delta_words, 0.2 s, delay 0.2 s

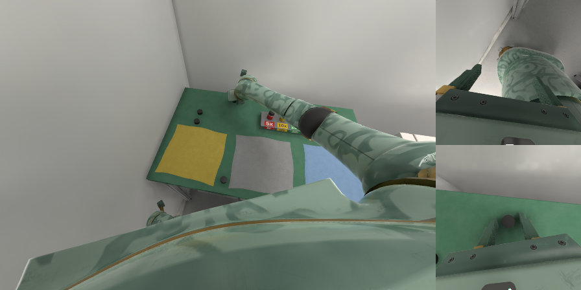R 93 563 587, -10 82 57, 99 0 16, 46. L -204 792 -2, -1 100 0, 97 1 24, 110. Base. Camera 1351, 0 88 48, 100 0 0

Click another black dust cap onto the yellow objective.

R right 0 close 45
